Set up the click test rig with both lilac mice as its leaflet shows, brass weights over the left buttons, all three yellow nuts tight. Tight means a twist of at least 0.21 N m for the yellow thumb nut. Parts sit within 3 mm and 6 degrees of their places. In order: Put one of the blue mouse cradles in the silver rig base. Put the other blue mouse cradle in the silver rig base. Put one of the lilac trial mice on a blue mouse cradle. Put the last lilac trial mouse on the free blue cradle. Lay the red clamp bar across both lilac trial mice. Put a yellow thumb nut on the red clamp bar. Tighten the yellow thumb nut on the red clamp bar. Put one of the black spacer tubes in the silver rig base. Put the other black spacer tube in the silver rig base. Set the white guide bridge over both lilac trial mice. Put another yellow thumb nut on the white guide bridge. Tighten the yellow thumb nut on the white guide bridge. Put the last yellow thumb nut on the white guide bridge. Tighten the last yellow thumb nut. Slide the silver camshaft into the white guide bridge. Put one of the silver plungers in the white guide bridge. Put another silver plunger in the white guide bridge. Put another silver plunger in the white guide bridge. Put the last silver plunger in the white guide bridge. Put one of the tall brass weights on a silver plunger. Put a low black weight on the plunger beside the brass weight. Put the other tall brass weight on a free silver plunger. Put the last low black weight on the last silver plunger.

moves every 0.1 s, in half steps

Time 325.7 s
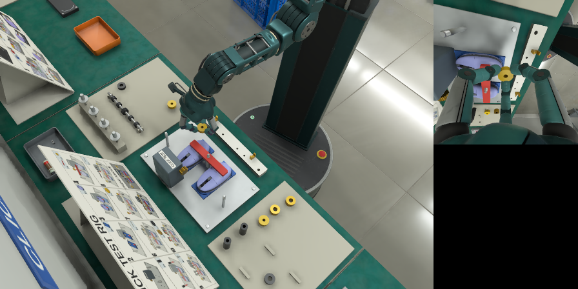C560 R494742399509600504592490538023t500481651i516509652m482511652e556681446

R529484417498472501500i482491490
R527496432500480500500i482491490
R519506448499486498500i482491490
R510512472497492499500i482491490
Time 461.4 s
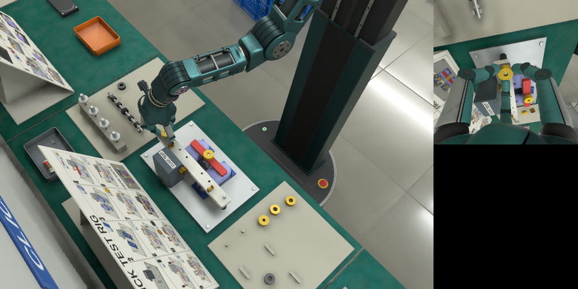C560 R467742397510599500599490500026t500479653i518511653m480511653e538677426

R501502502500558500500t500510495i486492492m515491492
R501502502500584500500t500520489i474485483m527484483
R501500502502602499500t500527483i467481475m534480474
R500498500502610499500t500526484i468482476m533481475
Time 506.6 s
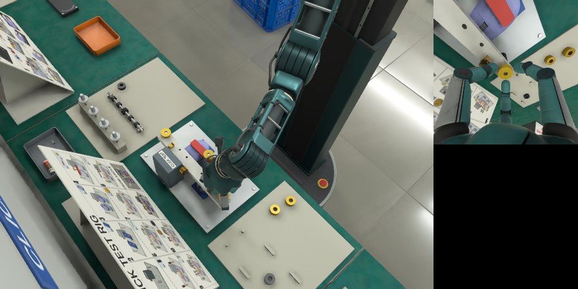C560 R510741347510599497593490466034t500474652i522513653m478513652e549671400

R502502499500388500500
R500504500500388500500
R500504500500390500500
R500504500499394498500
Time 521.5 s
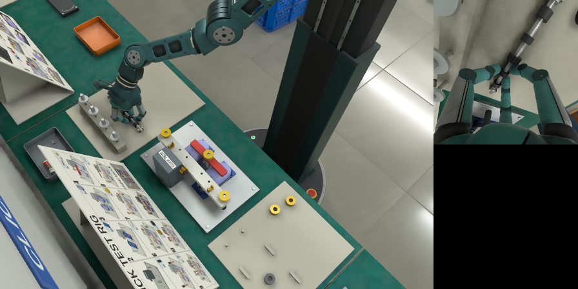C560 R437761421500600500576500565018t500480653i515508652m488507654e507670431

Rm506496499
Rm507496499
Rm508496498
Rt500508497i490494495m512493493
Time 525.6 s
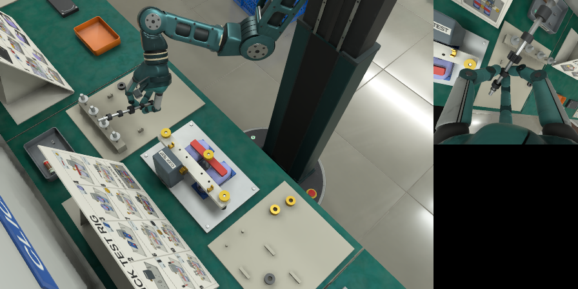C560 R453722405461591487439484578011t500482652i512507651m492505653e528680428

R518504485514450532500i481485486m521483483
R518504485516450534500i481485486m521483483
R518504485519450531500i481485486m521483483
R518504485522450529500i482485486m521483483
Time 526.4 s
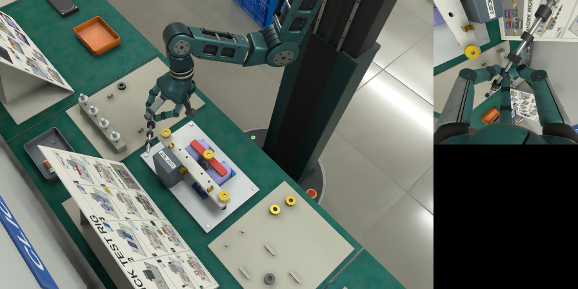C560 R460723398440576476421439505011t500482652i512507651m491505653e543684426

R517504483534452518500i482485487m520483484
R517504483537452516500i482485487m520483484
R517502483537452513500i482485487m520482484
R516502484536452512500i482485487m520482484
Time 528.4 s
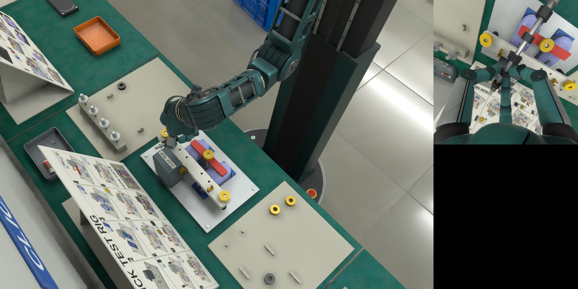C560 R477727380484599504564513424011t500482652i512507651m491505653e541682413

R517504483517440489500i483485488m519482484
R519504482514440491500i483485488m519482484
R520504480510440494500i483485488m519482484
R519504482509440495500i483485487m519482484
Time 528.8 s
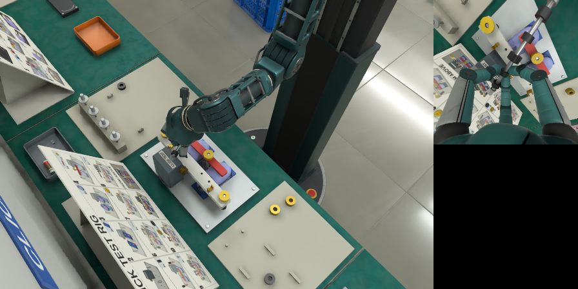C560 R481728376488599508591514462011t500482652i512507651m491505653e544683415

R520506480505438496500i483485487m519482484
R521508482503438497500i483485487m519482484
R523508481503438500500i483485487m519482484
R523508478503438500500i483485488m519482484
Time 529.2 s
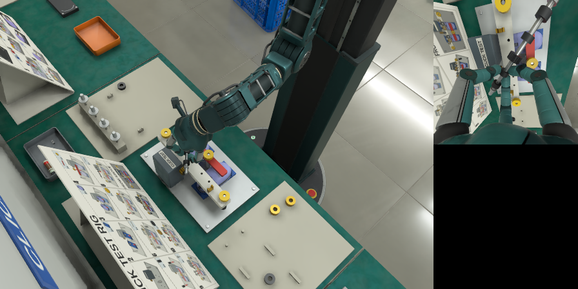C560 R486730371486599505599513509011t500482652i512507651m491505653e550684422

R523510478501438502500i483485488m519482484
R523514478500438500500i483485488m519482484
R525518477500440500500i484485488m519482484
R519514482498458501500i484485488m519482484
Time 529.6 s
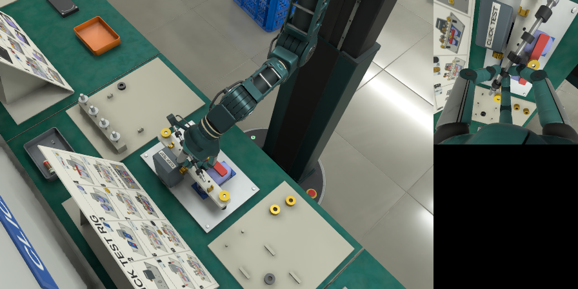C560 R491733366485599500585513551011t500482652i512507651m491505653e554685427

R509506492498480501500i484485488m519482484
Ri484485488m519482485
Ri484485488m518481485
Ri484485488m518481485
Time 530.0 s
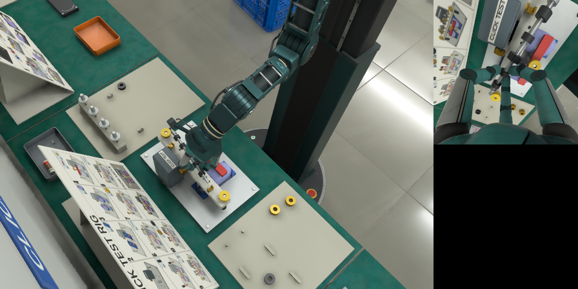C560 R491734366484599498582514555011t500482652i512507651m491505653e555685429

R505510496500492500500i484485488m518481484
R511522491500480500500i484485488m518481484
R511526491500478500500i484485488m518481485
R506522495500488500500i484485488m518481485
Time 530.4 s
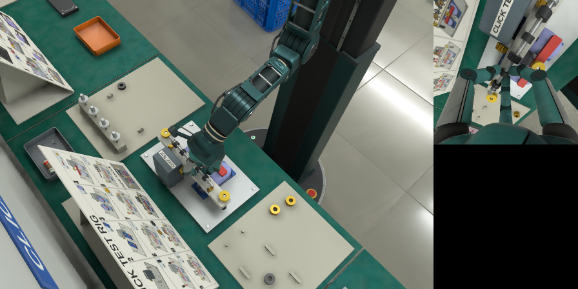C560 R493738364485599496575514564011t500482652i512507651m491505653e556685429

R503514497500496500500i484485488m518481485
Rt500520489i484485488m518481485
Ri484485488m518481485
Ri484485488m518481485
Ri484485488m518481485
Ri484485488m518481485
Ri484485488m518481485
Ri484485488m518481485
Ri484485488m518481485
Ri484485488m518481485
Ri485485488m518481485
R497500500i485485488m518481485
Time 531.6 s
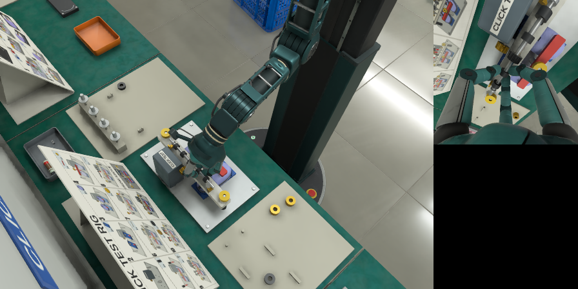C560 R493739364485599496575514565011t500482652i512507651m491505653e556685430

R496502498501498502500i485485489m518481485
R496504495i485485489m518481485
R497504497i485485489m517481485
R500504500i485485489m517481485
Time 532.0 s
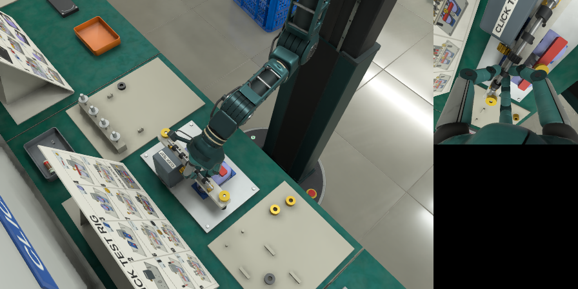C560 R493740363484599497574514566011t500482652i512507651m491505653e555685429

R501506502i485485489m517481485
R501508502i485485489m517481485
R500510500i485485489m517481485
R500512500i485485489m517481485
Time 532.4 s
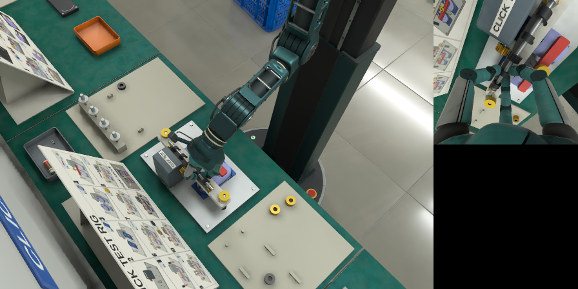C560 R493742363484599497574514566011t500482652i512507651m491505653e555685429

R499510498i485485489m517481485
R500506500i485485489m517481485
Ri485485489m517481485
Ri485485488m517481485
Ri485485488m517481485
Ri485487489m518483486
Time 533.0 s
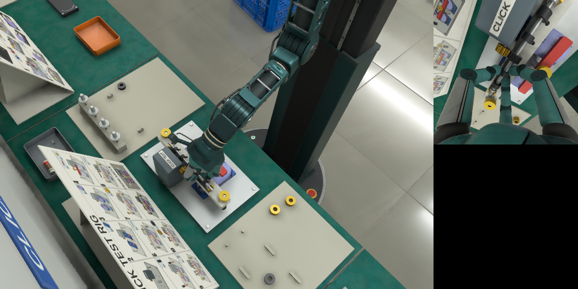C560 R493743363484599496574514566011t500482652i512507651m491505653e555685429

Rt500510496i493493496m508491495
Rt500499500i500500501m500500501
Ri501500500m499500500
R500504500t500499499i501501499m498501499
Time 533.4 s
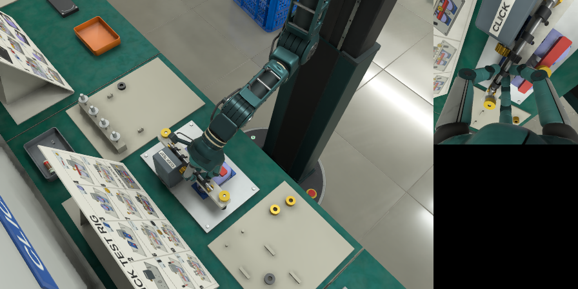C560 R493743363484599496574514566015t500479652i514508652m491505653e555685429

Rt500499499i501501499m498501499
Rt500498499i503501499m497502500
Rt500495500i505503500m490506500
Ri504503501m487508501
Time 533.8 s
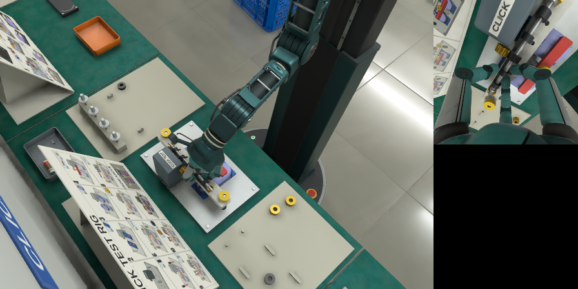C560 R493743363484599497574514566023t500475652i517510651m487508651e555685429

Rt500499501m487508501
Rt500502501m489506502
Rt500503500m491505502
Rt500502500
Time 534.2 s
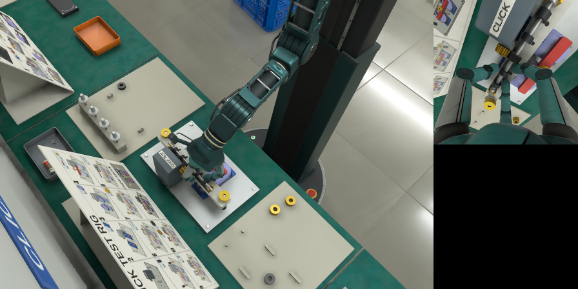C560 R493743363484599497574514566029t500477652i519511652m479512651e555685429

R500492500m494504503
R500474500
R491456505497502503500m501500501
R481442511494506505500m505497499
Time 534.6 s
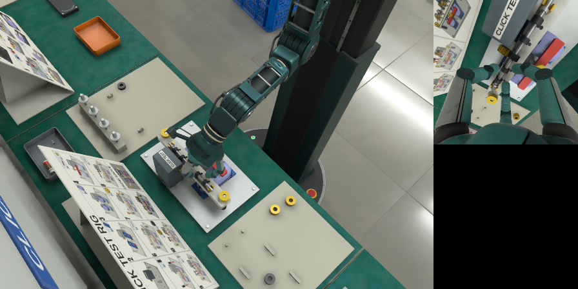C560 R491736364483598495575516564032t500477652i519511652m475514653e556685429

R457446523491514508500m506497499
R430464535491522508500
R415484542493528504500
R414496544496528498500m501499500
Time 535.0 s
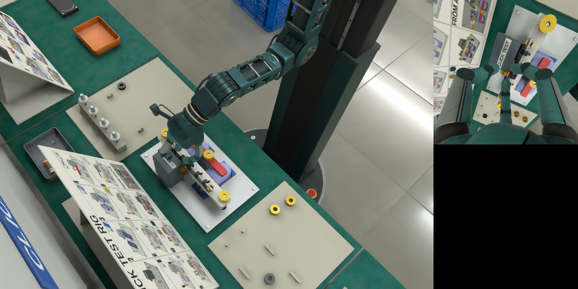C560 R476730372479597492584522550028t500477652i519511652m480512652e554685428

R417502541500528494500
R422504537504530489500
R426506536506532485500
R426508536506532485500
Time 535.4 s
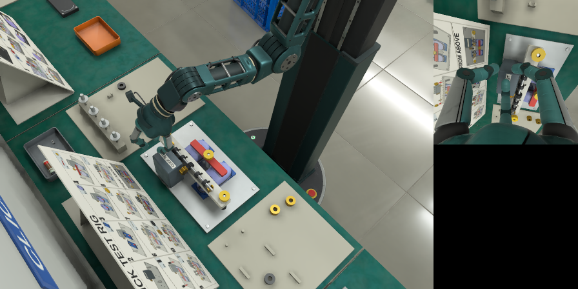C560 R460731381487599499595513529028t500477652i519511652m480511653e542683421

R423508539503532485500
R420508541500532487500
R415508542499532490500
R414508544501530492500
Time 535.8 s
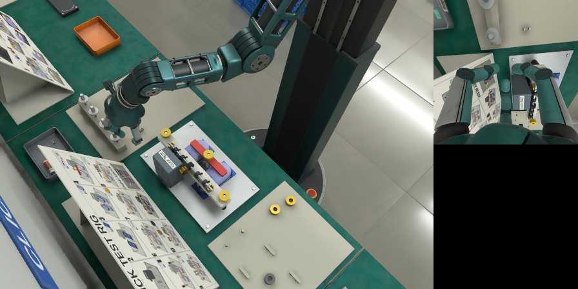C560 R442733390497600500600503506028t500477652i519511652m480511653e525678416

R423508539500526494500
R438506532500518497500
R458504522500512500500
R476502512500506500500
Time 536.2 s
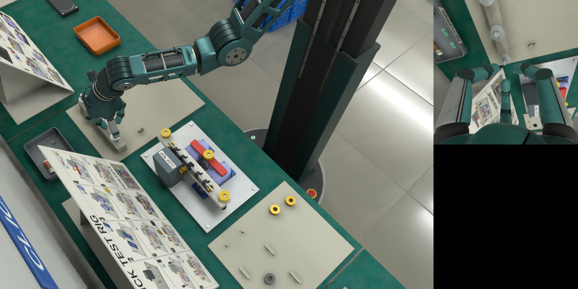C560 R430735396500600500600500493028t500477652i519511652m480511653e511671414

R490500506
hold
hold
hold
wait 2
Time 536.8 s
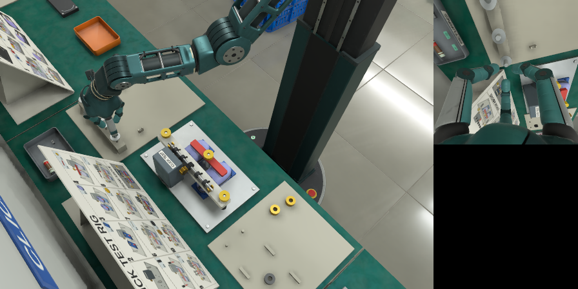C560 R429734396500600500600500493028t500477652i519511652m480511653e509670414

R500500500500502500500
hold
hold
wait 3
R500514500t500501500i499500500m501499500
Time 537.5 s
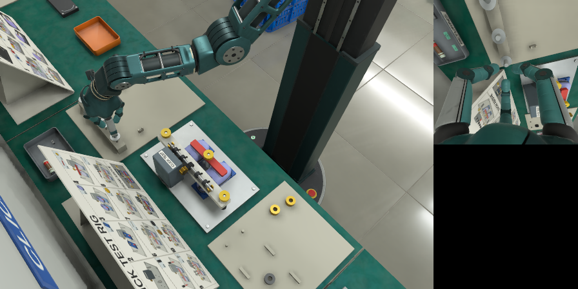C560 R429734396500600500600500492028t500477652i519511652m480511653e509670414

R500530500t500506498i493496497m508496497
R502538499t500502500i499499500m502499500
R502538499t500504499i495497498m505497498
R500532500498498501500t500509496i489494494m511493494
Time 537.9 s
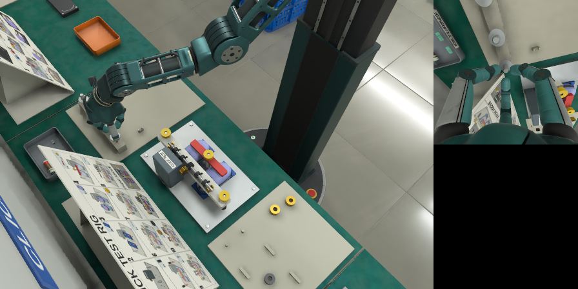C560 R429742396500600500600500492020t500481652i515509651m484509651e508669414

R498524501t500501500i499499500m502499500
R500514500t500496502i505503503m495503503
R503510500t500494503i508505505m492505504
Rt500497501i505503502m495503502
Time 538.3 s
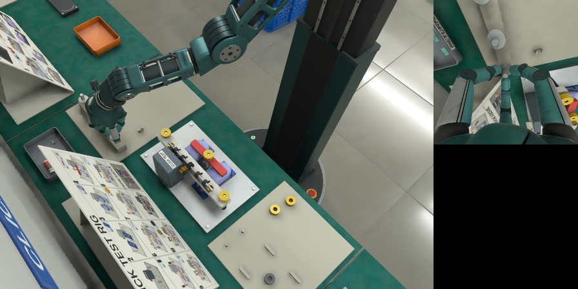C560 R429746396500600500600500493020t500481652i516509652m484509652e507668414

Ri501501501m499501501
Rt500501500
Rm501500500
hold
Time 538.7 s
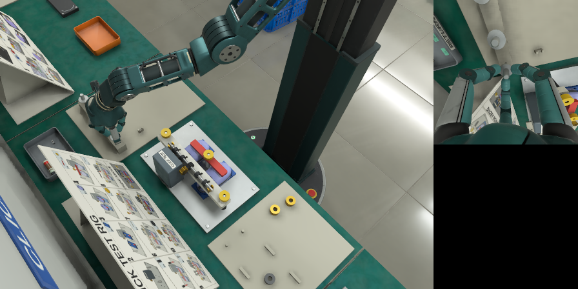C560 R429746396500600500600500493022t500481652i517510653m483510653e507668414

hold
Rt500503500i497498500m503498500
Rt500505500i495497500m505497500
Rt500505500i495497500m505497500
